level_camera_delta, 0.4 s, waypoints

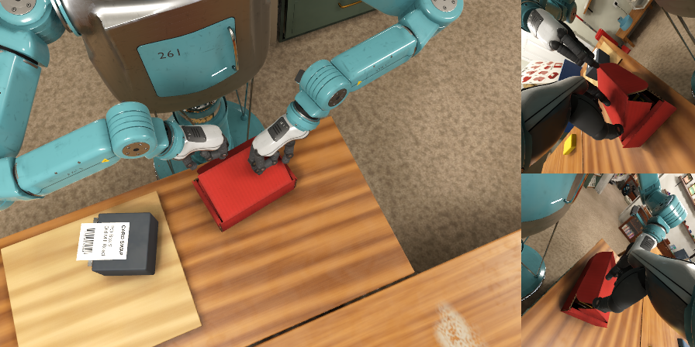R -111 774 334, 0 100 -9, 92 4 39, 28, tips 15 17 125, 15 77 126, 6 43 74. L 21 823 344, 5 98 -21, 90 4 44, 28, tips 15 -17 124, 15 -78 125, 6 -43 74. Base. Camera 930, -1 93 37, 100 1 0

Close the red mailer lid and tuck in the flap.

R500519530500498502499t500501500i500500500m500500500 L500501500500500500499t500500500i501500500m500500500 B500500500
